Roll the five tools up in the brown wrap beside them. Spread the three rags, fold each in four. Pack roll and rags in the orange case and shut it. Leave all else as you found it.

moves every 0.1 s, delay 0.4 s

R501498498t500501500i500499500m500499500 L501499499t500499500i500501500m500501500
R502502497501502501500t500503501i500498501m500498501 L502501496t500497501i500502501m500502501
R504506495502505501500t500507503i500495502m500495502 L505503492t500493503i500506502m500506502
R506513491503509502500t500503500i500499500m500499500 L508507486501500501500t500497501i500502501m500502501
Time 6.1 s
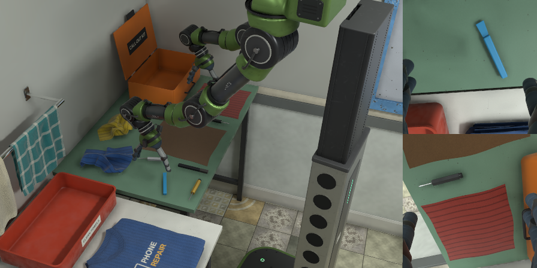C538 R509805744500600500413500550126t500425646i512574647m488574647e554720697 L458822628500600500587500450126t500575645i512426647m488426647e506733589

R507518488504512503500t500512504i500490503m500490503 L512511480t500487504i500510503m500510503
R509522484505515504500t500499498i500499499m500499499 L514514476502500502500t500500498i500501499m500501499
R510523484506516505500t500499498i500498499m500498499 L515514474t500501497i500501498m500501498
R511522483505517505500t500497497i500501498m500501498 L516514474502500502500t500503497i500499498m500499498
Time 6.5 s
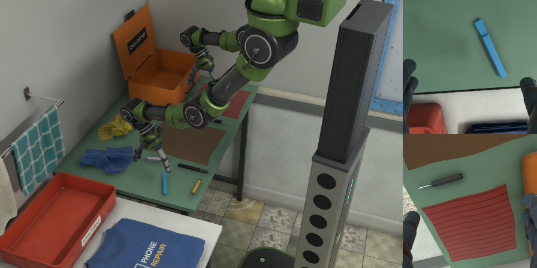C538 R509807743499600502416498555123t500430647i512570648m488570648e556723696 L459824626500600500587500450123t500570647i512430648m488430648e508734587

R512521482505517504500t500502499i500498499m500498499 L516513475501500502500t500498499i500502499m500502499
R513520481504517504500t500503499i500497499m500497499 L517512475501500502500t500496500i500504500m500504500
R513519481504517504500t500505499i500496499m500496499 L517511475501500502500t500496500i500504500m500504500
R514517480503517504500t500504500i500496500m500496500 L519510474t500496500i500504500m500504500
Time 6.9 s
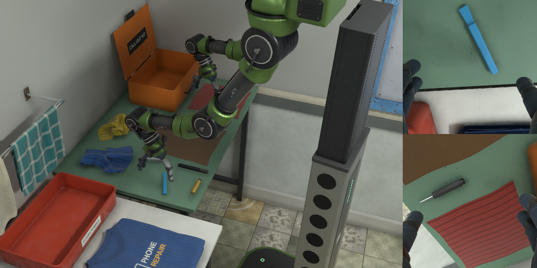C538 R512816738495599509428490569118t500432646i512567648m488567648e563731689 L463829618498600502587503450118t500568646i512433647m488433647e516740579

R515515479502517503500t500505500i500495500m500495500 L520509475501500502500t500495500i500504500m500504500
R516513478502517503500t500506500i500495500m500495500 L520507475501500502500
R517512477501518503500t500506500i500495500m500495500 L521506476501500502500t500495500i500504500m500504500
R518510476501518503500t500505500i500495500m500495500 L521505476501500502500i500509500m500509500
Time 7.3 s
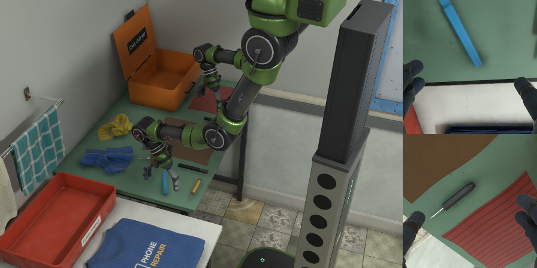C538 R516823731493599515445484582108t500437645i512562647m488562647e572739682 L469833609496600503586505450108t500563646i512438647m488438647e524745572

R518509476500518503500t500506500i500494500m500494500 L522504476t500495500i500504500m500504500
R518507475500517502500t500505500 L522502476501500502500i500509500m500509500
R518506474499517502500t500505500i500495500m500495500 L523501477t500495500i500505500m500505500
R519504473499517502500t500505500i500495500m500495500 L524500477501500502500i500500499m500500499
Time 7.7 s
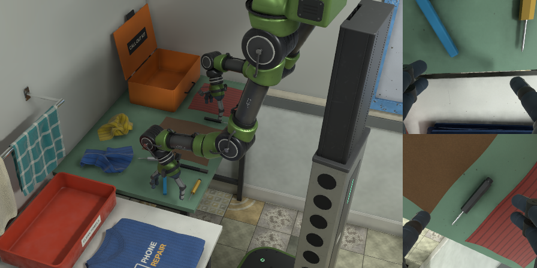C538 R521827725493598518462481591097t500443645i512557647m488557647e578743676 L475835601494600505586508450099t500558646i512442647m488442647e532748567

R520503473498518502500t500505500i500494500m500494500 L524499478t500488500i500507500m500507500
R520502472498518502500t500505500i500495500m500495500 L524498478501500502500t500497500i500504500m500504500
R520500471497518501500t500505500i500494500m500494500 L524496478t500496500i500505500m500505500
R520499470496517501500t500505500i500495500m500495500 L525495479501500502500t500496500i500505500m500505500
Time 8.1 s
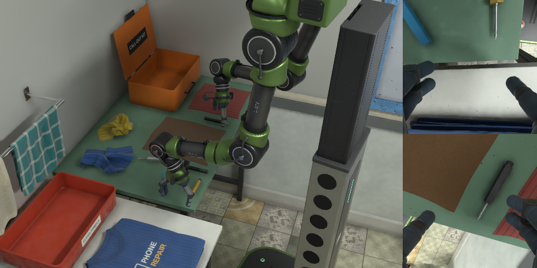C538 R528830715495598519485481597083t500450645i512550647m488550647e590748665 L484836592492599506586510450085t500552646i512450647m488450647e545750558

R520497470496517501500t500505500i500495500m500495500 L525494479i500505500m500505500
R520496470495517501500t500505500i500495500m500495500 L525493480t500498500i500502500m500502500
R520494469495517501500t500505500i500495500m500495500 L525492481500500502500t500489498i500509499m500509499
R520492469494517501500t500505500i500495500m500495500 L525491482t500496500i500504500m500504500
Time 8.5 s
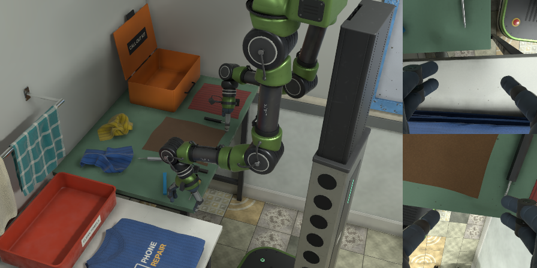C538 R534830706497598517505483598072t500455645i512544647m488544647e597750658 L491835585490599507586512450075t500547646i512454647m488454647e553750554

R519490468494517501500t500505500i500495500m500495500 L525490482501500502500t500495500i500505500m500505500
R519489468494517501500t500505500i500495500m500495500 L525488482501500502500t500495500i500505500m500505500
R519488467493517500500t500505500i500495500m500495500 L525488482t500495500
R517489470494515500500t500505500i500495500m500495500 L523489485500500502500t500495500i500505500m500505500
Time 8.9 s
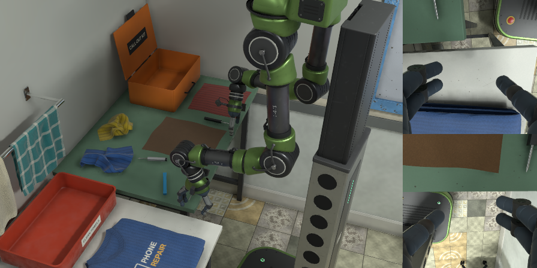C538 R541829695499599512526489596061t500461645i512539647m488539647e607750650 L500833578488599508586514450060t500538645i512461646m488461646e564749549

R514491476495512500500t500505500i500495500m500495500 L518491488t500495500i500505500m500505500
R509494484497507500500 L512493492i500505500m500505500
Rt500513497i500490498m500490498 Lt500495499
R501499498499501500500t500505499i500496499m500496499 Lt500487497i500510498m500510498
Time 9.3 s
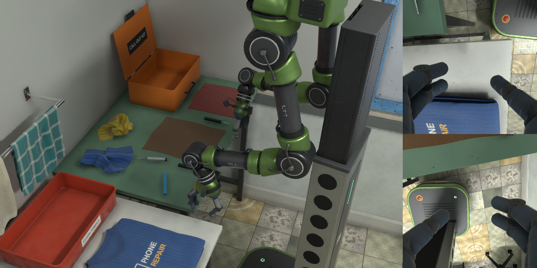C538 R548825683500600504545496589049t500467645i512533647m488533647e616749641 L508829572486599509585517450050t500533645i512466646m488466646e576746545

Rt500498500i500501500m500501500 Lt500496499i500503499m500503499
Rt500494502i500503501m500503501 Lt500504501i500499500m500499500
Li500496501m500496501
B502497501
